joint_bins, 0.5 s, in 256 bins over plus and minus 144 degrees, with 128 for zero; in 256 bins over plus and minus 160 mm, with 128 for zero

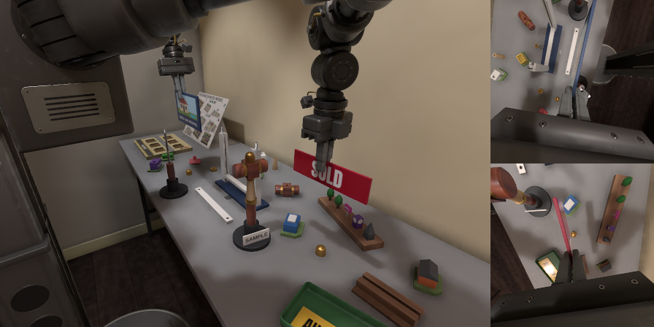R joints 106 49 -116 110 -72 5 63, 484 -353 248, 1 2 -100, 100 -5 0, 4. L joints 115 39 -100 136 -64 17 97, 384 166 366, -2 -26 -97, -100 8 0, 4. Torso joints 814. Camera 15 -683 489, 55 74 -39, 80 -61 -3

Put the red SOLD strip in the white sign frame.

131 115 129 130 130 132 143 0 128 128 128 128 128 128 128 0 128
